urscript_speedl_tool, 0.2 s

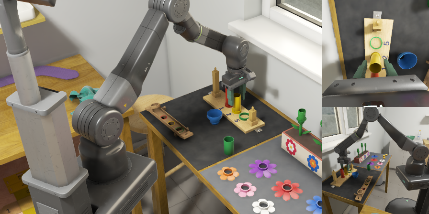R 193 1156 1721, 0 100 0, -80 0 -60, 49. Base. Camera 1966, -5 56 83, 100 9 0

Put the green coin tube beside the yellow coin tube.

speedl(in_tool([0.011, 0.012, -0.136, 0.00, 0.00, 0.00]), a=5)
rq_move(142)
set_base([0.000, 0.000, 0.00])
